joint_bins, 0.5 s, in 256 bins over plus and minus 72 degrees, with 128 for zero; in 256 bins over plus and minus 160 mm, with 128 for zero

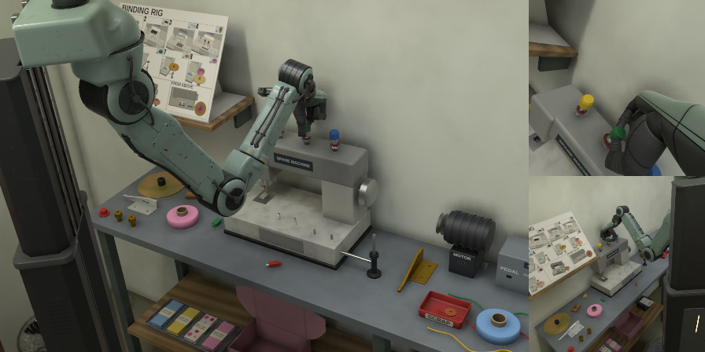R joints -38 27 107 17 -97 -19, 507 427 321, 1 4 -100, 43 90 4, 10, tips 22 36 128, 24 74 131, 8 54 76, -13 52 68. Torso joints 711. Base. Camera 288 -1256 1205, 4 86 -52, 99 -10 -9

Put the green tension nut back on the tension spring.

106 126 131 64 123 202 0 128 128 129 128 128 128 128 128 128 128 128 128 128 128 128 128
